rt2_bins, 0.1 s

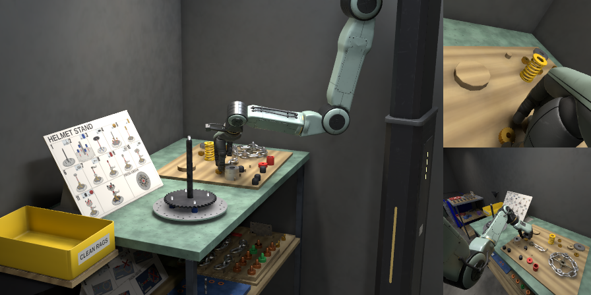R 533 172 49, 10 2 -100, 64 -77 5, 18, tips 20 30 148, 20 82 150, 8 53 90, -13 49 80. Camera -607 2163 763, 48 -84 -27, -87 -49 0

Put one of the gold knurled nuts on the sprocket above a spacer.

0 128 128 123 128 128 128 229 128 128 128 128 127 128 128 128 128 128 128 128
